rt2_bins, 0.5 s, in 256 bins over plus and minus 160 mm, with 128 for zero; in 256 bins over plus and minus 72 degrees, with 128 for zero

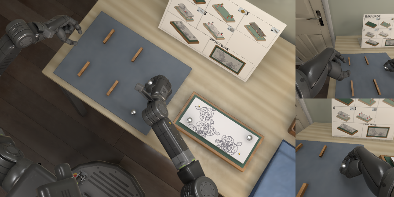R 563 71 32, 11 56 -82, 98 -19 0, 7, tips 15 30 124, 16 60 125, 6 44 70, -10 40 61, -21 40 55. L 507 359 192, 15 -55 -82, -96 -27 1, 17, tips 15 -25 125, 15 -69 125, 6 -43 74, -10 -40 66, -21 -39 59. Base. Camera 165 -166 1498, 22 14 -97, 57 -82 1

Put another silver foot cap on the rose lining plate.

0 117 58 165 128 128 110 255 128 124 129 128 131 130 128 129 125 128 129 125 127 129 126 128 128 128 128 128 128 210 128 128 128 128 128 128 128 128 128 128 128 128 128 128 128 128 128 128
